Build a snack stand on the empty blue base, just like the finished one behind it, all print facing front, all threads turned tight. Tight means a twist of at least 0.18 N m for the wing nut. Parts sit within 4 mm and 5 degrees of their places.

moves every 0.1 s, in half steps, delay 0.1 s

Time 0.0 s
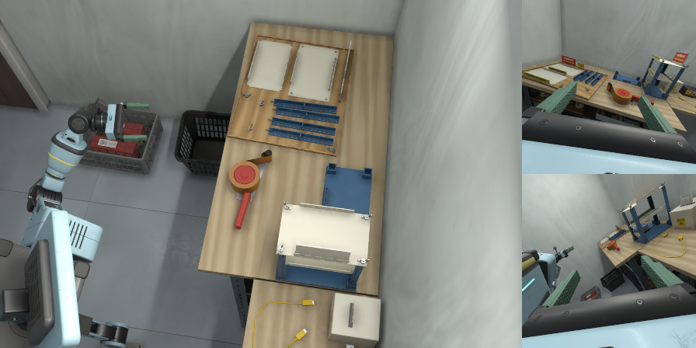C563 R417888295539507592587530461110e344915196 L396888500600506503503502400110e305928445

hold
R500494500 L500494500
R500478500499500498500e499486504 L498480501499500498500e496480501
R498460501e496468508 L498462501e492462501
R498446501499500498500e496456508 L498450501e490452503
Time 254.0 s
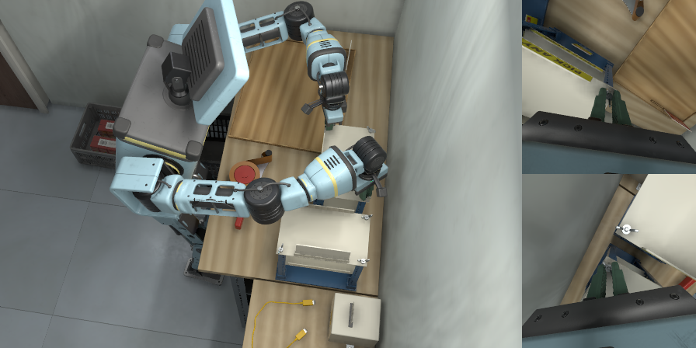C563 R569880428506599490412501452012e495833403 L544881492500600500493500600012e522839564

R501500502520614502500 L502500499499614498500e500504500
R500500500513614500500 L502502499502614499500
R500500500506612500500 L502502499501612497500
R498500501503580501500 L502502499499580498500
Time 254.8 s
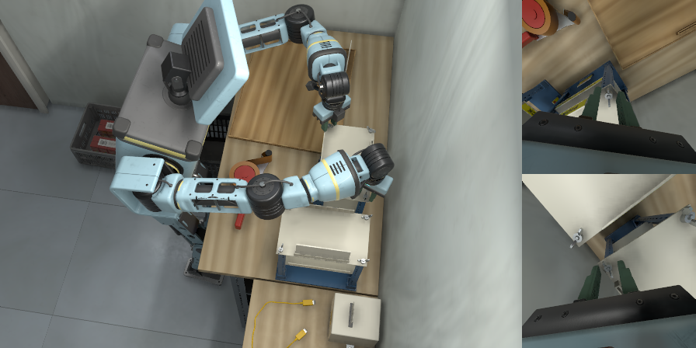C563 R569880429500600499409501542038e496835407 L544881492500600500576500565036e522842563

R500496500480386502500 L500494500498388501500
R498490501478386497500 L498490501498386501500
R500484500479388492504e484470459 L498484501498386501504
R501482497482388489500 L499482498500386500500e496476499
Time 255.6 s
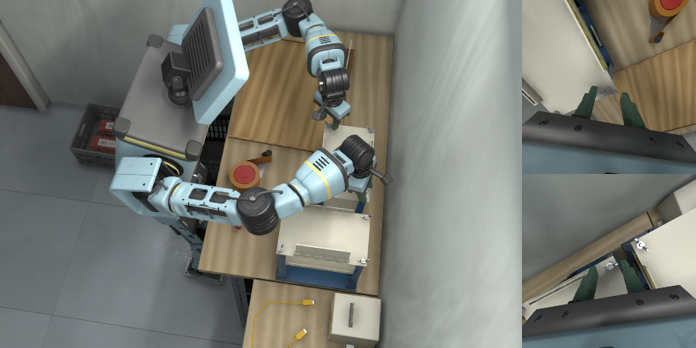C563 R569876429527596492470500405042e491829393 L544877492500600500426500567042e521835564

R502520499501398496500 L500520500498398501500
R501516502500418500460 L500516500500418500460
R501508502500458500460 L500508500500458500460
R501500502500488500467 L500502500500488500461
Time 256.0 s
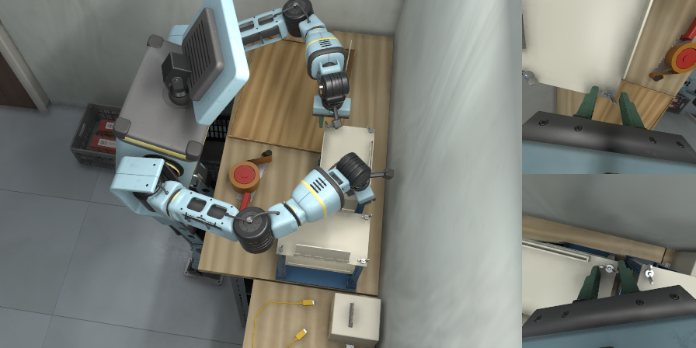C563 R570880428529595510534500406028e488835383 L544881492500600500400500507031e521835564

hold
hold
hold
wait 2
R501502502500542500500 L501500502500542500500
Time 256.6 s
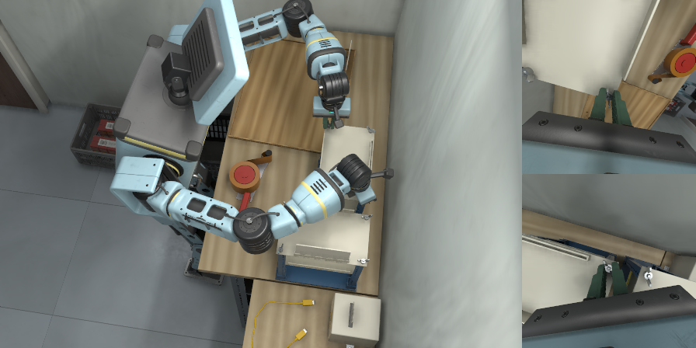C563 R570880428529595511536500407012e488836383 L544881491500600500400500506012e521835564

R501502502500584500500 L501500502500584500500
R501502502501602508500 L503500501499602498500e501506502
R501502502504610518500 L503500501501608497500
R501502502509614520500 L504500501501612497500
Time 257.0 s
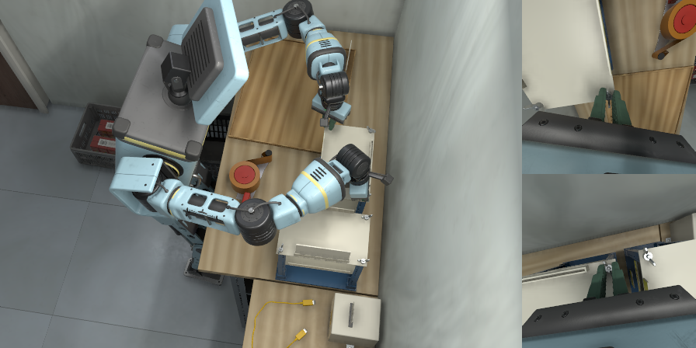C563 R570880428527596495478501402012e489833388 L544881492499600500421500561012e521837564

R501500502510616518500 L504500501501614497500
R499500503513616515500 L504500501499614498500
R499500503518616511500 L504500499499614498500e502506499
R499500503521616508500 L504502499501614497500
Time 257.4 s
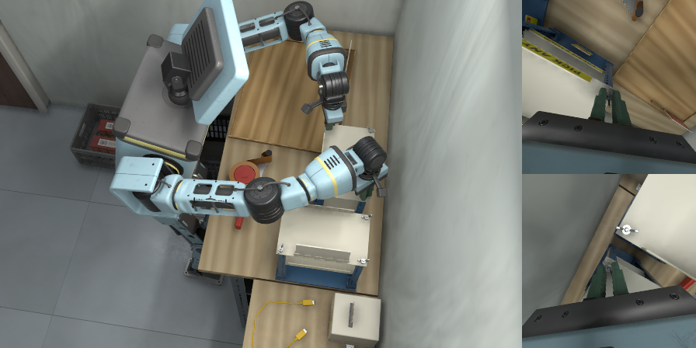C563 R569880428507599489412501452012e495833403 L544881492499600500493500600012e521839564

R499500503520616504500 L504502499501614497500
R499500503515614501500 L503502497499614498500
R499500503507614502500 L503502497499612498500
R499500503503582501500 L501502497499580498500
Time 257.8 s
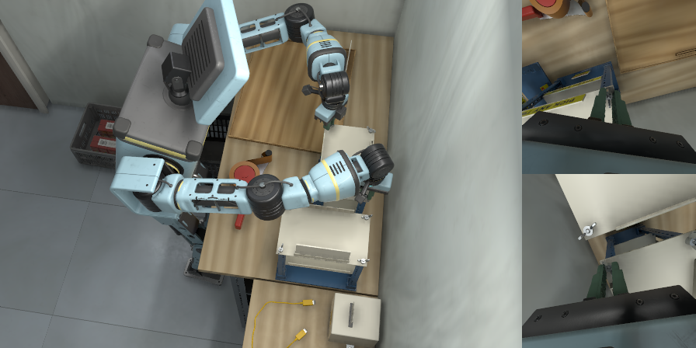C563 R570880428501600500406501535012e496835406 L544881492499600500570500571012e522841564

R499500503500534500526 L501502497499534498526
R499500503499474503500 L501502496499476498500e499492498
R500500500495422504500 L501500497500426500500
R500498500488396502500 L500496500498402501500
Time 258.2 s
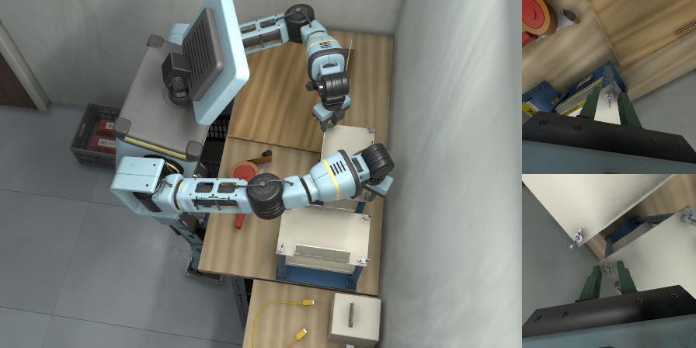C563 R569880429499600499409500542036e496835407 L544881492500600500576500565038e522842564

R500496500481388500500 L500494500498396501500
R499490498476386497500 L500490500500394500500e496482501
R499484498477386493504e484468463 L500484500500392500504e496478499
R499480498482388489500 L497482499498394501500e496480499
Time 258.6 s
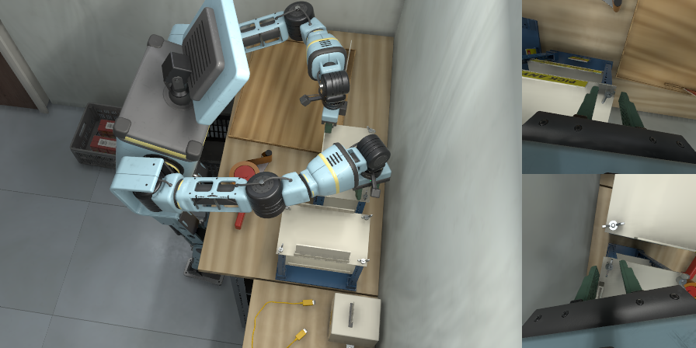C563 R570879429507599486408500460038e496833407 L545880492500600500509500600038e522839564

R499482498488388489500 L497482499498394501500e496480499
R500496500492386488500 L500488500499394503500e496484501
R503510501496388487500 L502494499498394501500e497486499
R500518500499392492500 L502500499498398501500
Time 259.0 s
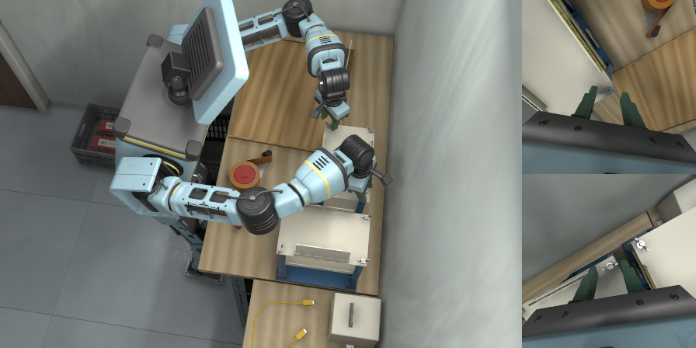C563 R569877429527596491469500405042e491829393 L544877492500600500435500576042e521835563

R501518502501398496500 L500500500498404501500
R501518502501420497500 L501504502501404502500
R500510500500458500500 L501512502501400502500e497488499
R500502500 L500520500498396501500
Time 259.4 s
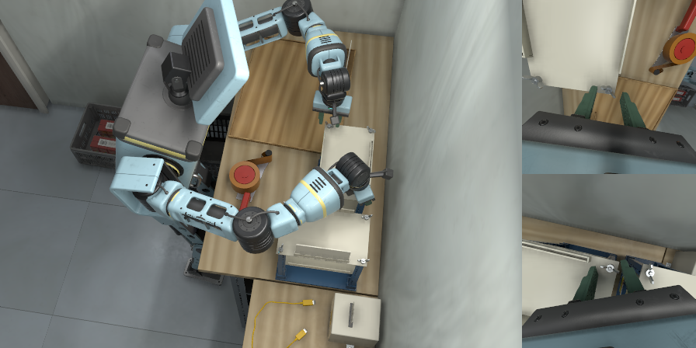C563 R570880429530595511533500406042e488835383 L544877492500600500401500512042e520833564

L500522500497394499500
R500498500500500500460 L500518500500414500460
R500500500500500500460 L500508500500456500460
R500500500500500500462 L500502500500488500461
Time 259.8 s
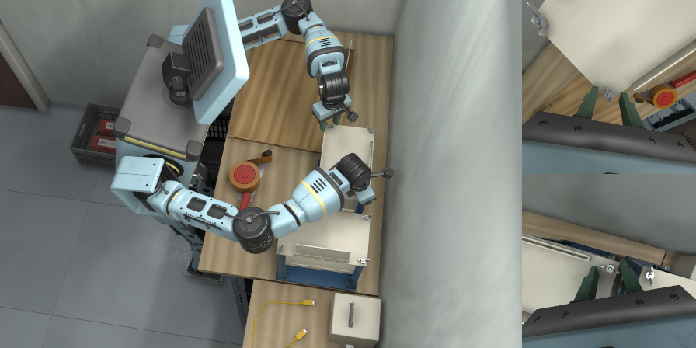C563 R570880429529595511535500406032e488835383 L544881492500600500415500448031e520832564

hold
hold
hold
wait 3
R501502502500542500500 L499500503500538500500
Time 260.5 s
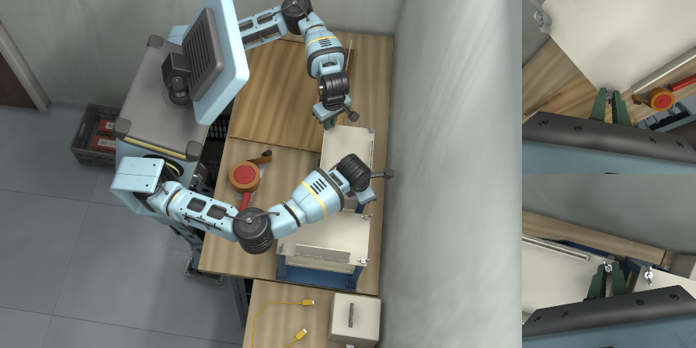C563 R570880428529595511535500406012e488835383 L544881492500600500416500446012e520832564

R501502502501582502500 L499500503500576500500
R501502502501602508500 L499502503502594499500
R501502502503610516500 L501502502502602499500e502508499
R501502502508612518500 L501502502502606499500
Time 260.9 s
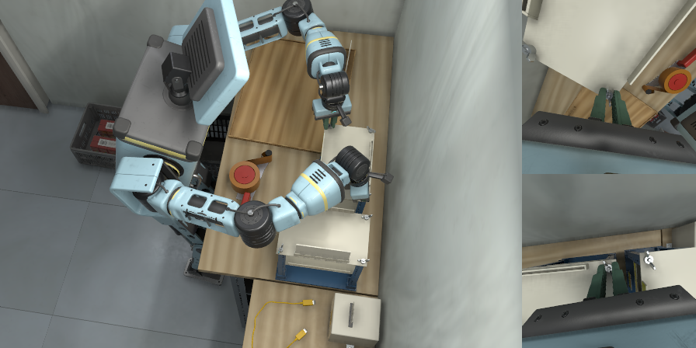C563 R570880428528596497487501401012e489832388 L544881492500600500401500489012e520834564

R499500503510612518500 L501502502502606499500
R499500503516614516500 L500502500502606499500
R501500502519614513500 L498502501502606499500
R501500502521614508500 L498502501501606497500e501506502
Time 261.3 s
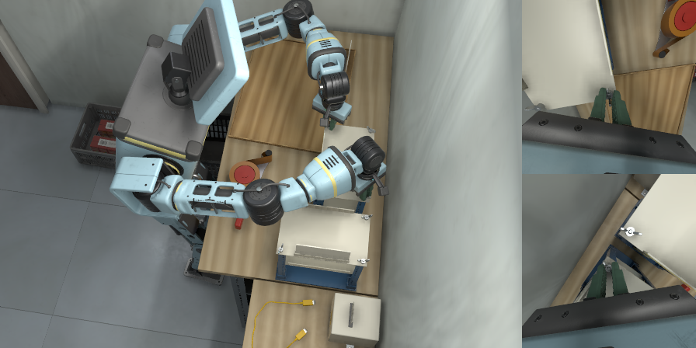C563 R569880428508599489417500444012e495833403 L544881492500600500422500563012e521837564

R499500503520612502500 L498502501502606499500
R499500503513612500500 L498502501502606499500
R501500502506612500500 L498502501502606499500
R501500502502580499500 L499502503500606500500
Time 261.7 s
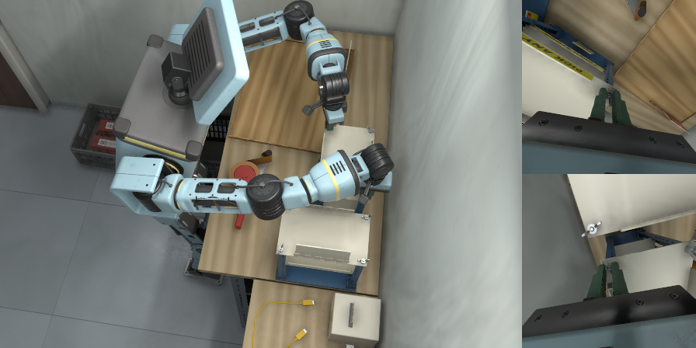C563 R569880428500600500403500524012e496835407 L544881492500600500489500599012e521839564

R501500502500534500526 L499502503500608500500
R499500503498476501500 L501502502502608499500e501502497
R500500500494426502500 L501502502502606499500
R499498498489400504500 L501502502502576499500
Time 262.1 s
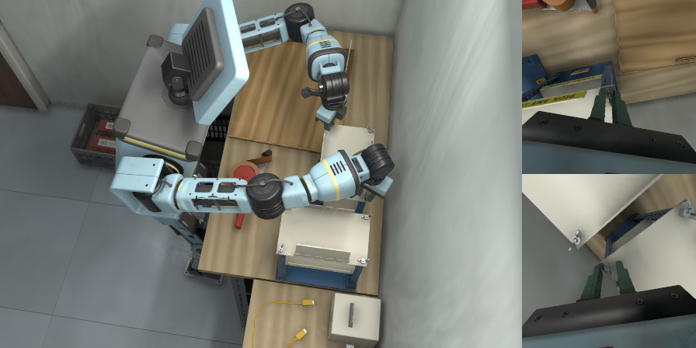C563 R569881429500600499413500550033e496835407 L544881492500600499563501578012e522841564

R500496500480396502500 L501502502502534499526
R501490502476394497500 L501502502500478500500
R502484499477394493504 L501502502500428500500
R501482497485394492500e482470451 L499496498500402500500
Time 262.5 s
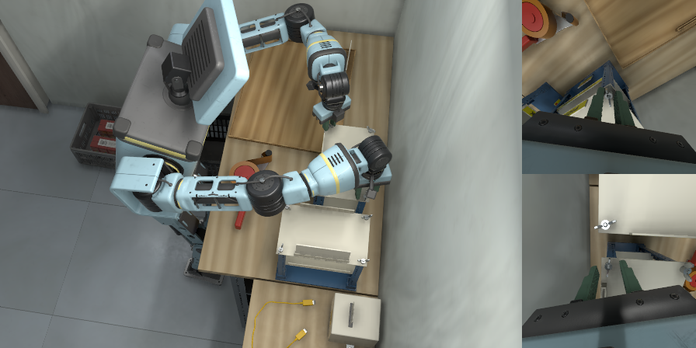C563 R569879429504599487403500476038e496833408 L544882492500600500580500560026e522841564

R499482498492394494500 L499494496500394500500
R499488498495396491500 L499490498498394501500e496482501
R500494500493396485500 L500486500498394501504e494478502
R501498502495396485500 L501482502498394501500e496478499
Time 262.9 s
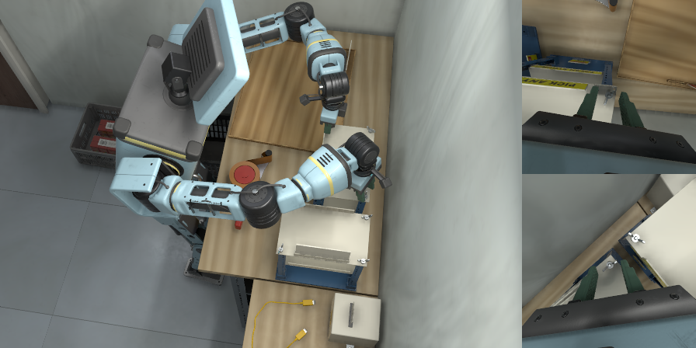C563 R570876428521597488449501414042e491829396 L544881491500600500516500599038e522839564

R501502502499398492500 L498482501498396501500
R500508500502400499500 L500488500500398500500
R501510502500402500500 L502494499500402500500
R501518502498404501500 L502500499499404503500
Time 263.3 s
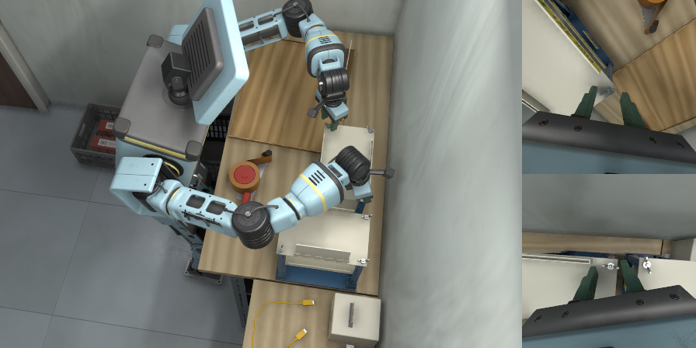C563 R569876429530595508524500403042e488832384 L544877492500600500442500581042e521835564

R501520502496406506500 L501500502498406501500e496486501
R500518500494416506500 L501502502498404501500
R499510503497448503500 L501508502498400501500
L500518500498396501500
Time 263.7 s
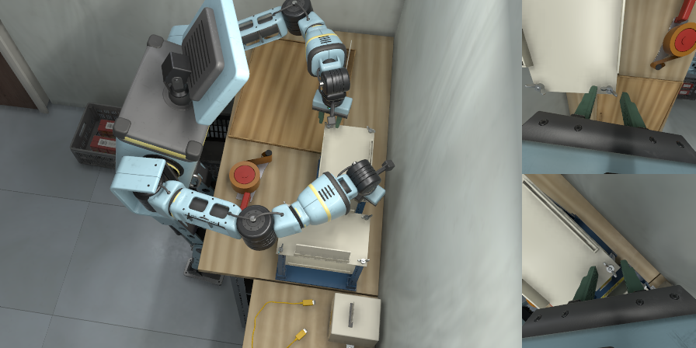C563 R570880429516596521579500439042e490838386 L544877492500600500403500523042e520832564

R499500498 L497520499500394500500e498492501
R499500498498500501460 L497520499500402500460e496488501
R500500500498500501460 L500512500500440500460e498496501
R501498502500500500465 L502504499498480501466
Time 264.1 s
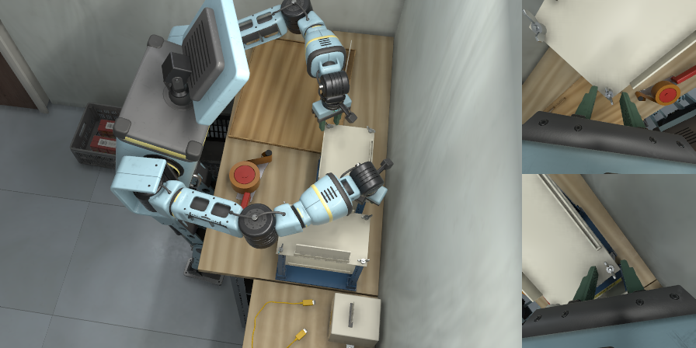C563 R569881429514597522584500446036e491839387 L544881492500600500414500449034e520831564

hold
hold
L501502502
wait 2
R499504503503538497500 L501502502502528499500
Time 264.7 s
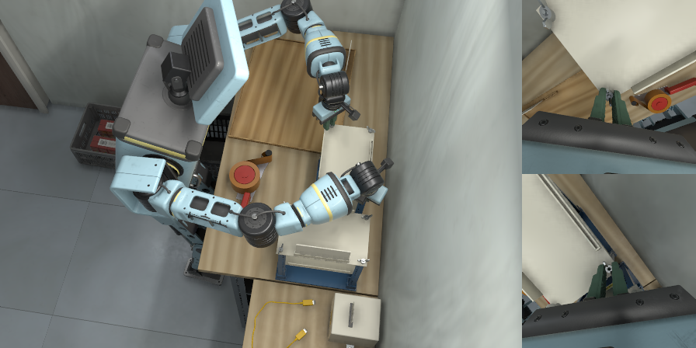C563 R570880429514597522584500446012e491838388 L544881492500600499419500442012e519831564

R500504500506578494500 L501502502502554499500
R498504501506594494500 L500502500502568499500
R498504501504594499500 L501502502500570500500
R498504501501596504500 L501502502500558500500
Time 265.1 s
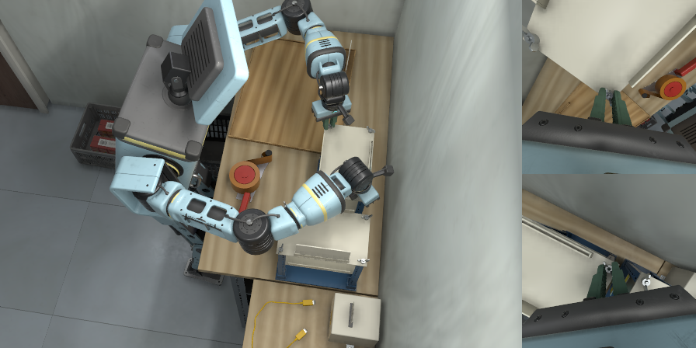C563 R570880428528595513544499410012e488837382 L544881492500600500404500473012e520833564

R498504501499602511500 L501502502502534499500
R498504501501608515500e519476559
R498504501503608516500
R499504503508608516500 L501502502500506500500
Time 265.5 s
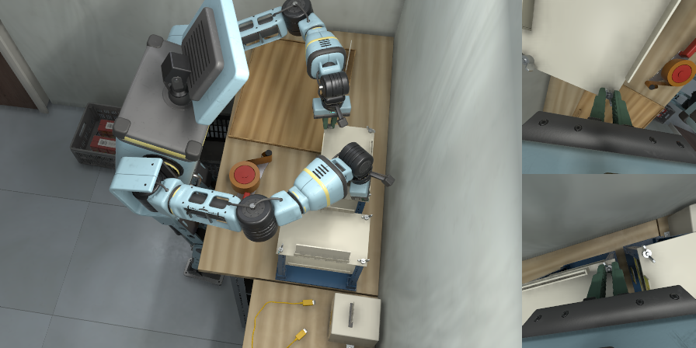C563 R570880428524597493470501405012e490832390 L544881492500600500400500491013e520834564

R499504503512608517500
R497502503518610515500
R499502504521610512500
R499502504518588509500
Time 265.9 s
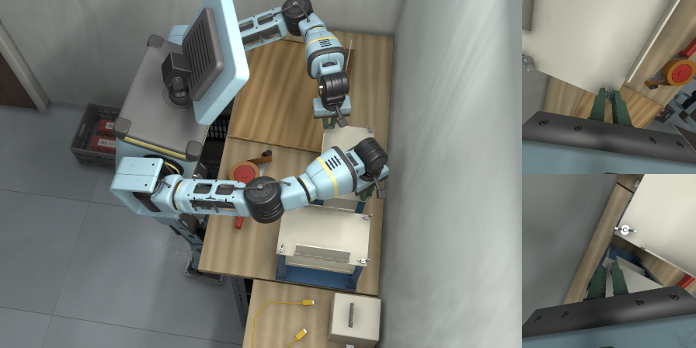C563 R569880428506599491411501454012e495832403 L544881492500600500400500492013e520834564

R499502504510548505500
hold
hold
R499502504503504501518 L501502502500504500517
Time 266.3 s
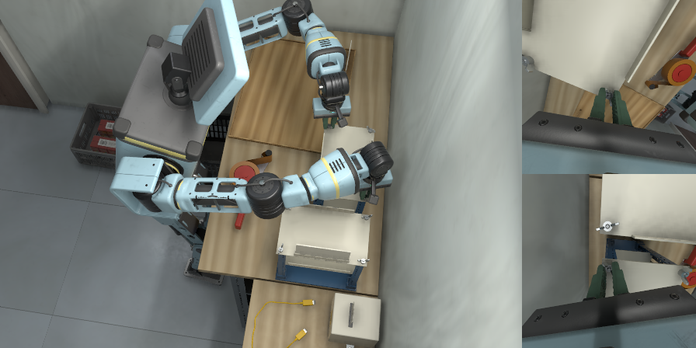C563 R569880428501600496402500482013e496834407 L544881492500600500400500492013e520834564

hold
R501502502
R500500500500502500500
hold
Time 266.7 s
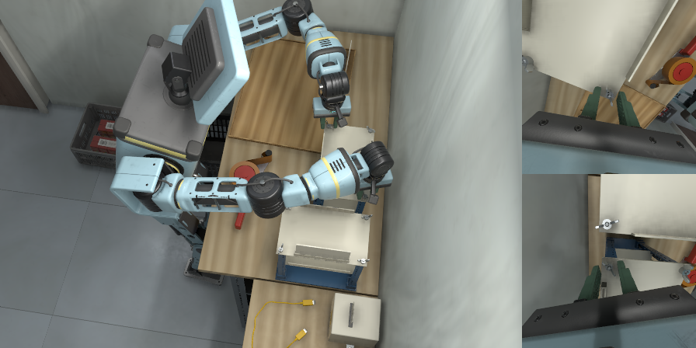C563 R569880429500600497401500483031e496834407 L544882492500600500400500494030e520834564

hold
hold
R500486500 L500486500
R499468498 L501468502
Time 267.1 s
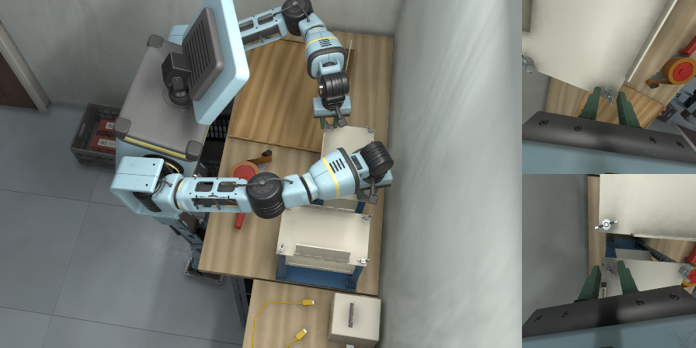C563 R569880429500600497401500484031e496834407 L544881492500600500400500494030e520834564

R492444496499494496500 L506454517498502501500e489474512
R484430495495486491500 L510450537496504499500
R479420492489476485500 L518462568492506501500
R475426489484466478500 L522484592488510502500
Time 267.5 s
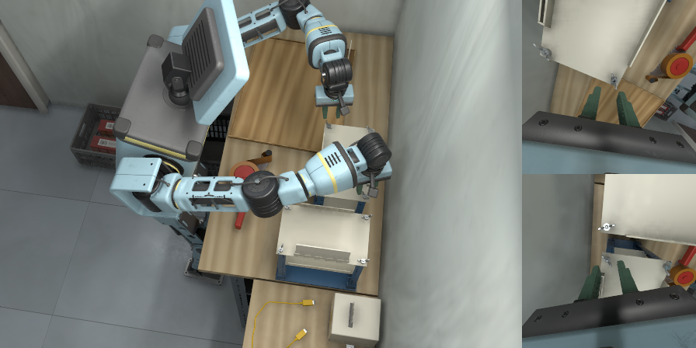C563 R567867428506600494403504476031e494828405 L546872497500600497400500496030e518830567

R473436488483458474500 L527506607486510502500
R470446485482454472500 L529518608485510501500
R467458483482454472500 L529526606485512501500
R466464486482454470500 L529532606487512500500
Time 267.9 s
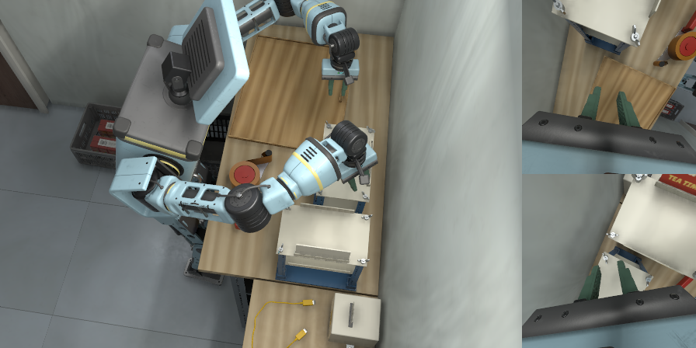C563 R561854425529595487418518446031e485817390 L552873520498599486400499504030e511836586

R465470488482454470500 L529536606488510502500e454530566
R465474490482454472500e445486434 L527538607488510502490e455526557
R465478490481454473500 L525542603487510500500e461526547
R463480491481454473500 L525546603487510500500
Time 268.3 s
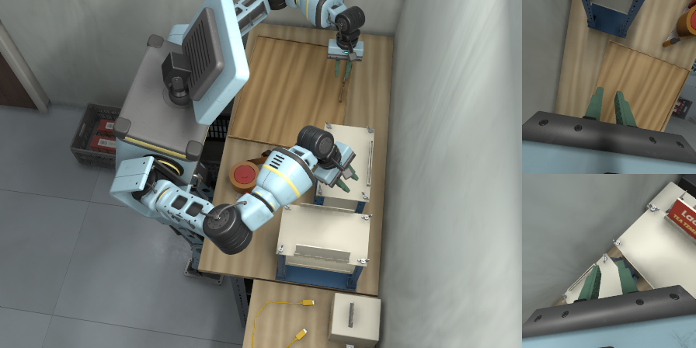C563 R554847422554584489446524419031e473814375 L557881543496597476401499512020e502843601

R463486491482454472500 L525550603488510502500
R466488492482454472500 L527552601490510501500
R464488493482452470500 L526554599494508500500
R462492493482454470540 L526556599496504499500
